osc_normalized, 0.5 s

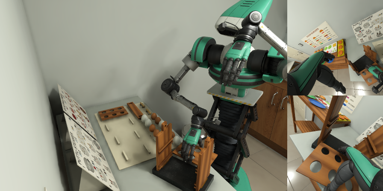R 453 10 54, 2 15 -99, 100 4 3, 96, tips 15 -22 118, 21 113 120, 4 112 122, -12 112 119, -28 106 101. L 457 125 512, 0 0 -100, -100 0 0, 96, tips 15 12 123, 21 -106 124, 4 -106 125, -13 -107 122, -28 -104 102. Base. Camera 1245 402 829, -66 -61 -44, -66 75 -4

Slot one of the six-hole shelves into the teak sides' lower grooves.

[0.038, 0.001, 0.003, 0.000, 0.000, 0.000, -1.00, 0.000, 0.000, 0.000, 0.000, 0.000, 0.000, 0.000, 0.000, 0.000, 0.000, 0.000, 0.000, 0.000, 0.000, 0.000, 0.000, 0.000, 0.000, 0.000, 0.000, 0.000, -1.00, 0.000, 0.000, 0.000, 0.000, 0.000, 0.000, 0.000, 0.000, 0.000, 0.000, 0.000, 0.000, 0.000, 0.000, 0.000, 0.000, 0.000, 0.000]
